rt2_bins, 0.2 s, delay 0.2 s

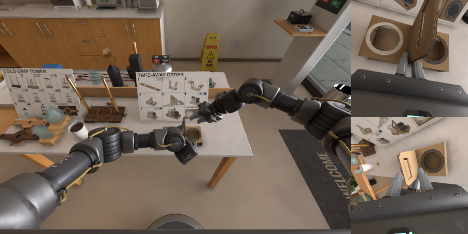R 582 -100 173, 21 56 -80, 1 -82 -57, 38. L 537 -40 54, 70 0 -72, 1 -100 0, 11. Base. Head 0 50. Camera 127 0 733, 64 0 -77, 0 -100 0

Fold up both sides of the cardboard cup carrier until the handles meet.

0 128 133 123 128 128 128 167 128 128 128 128 128 128 255 128 128 128 128 128
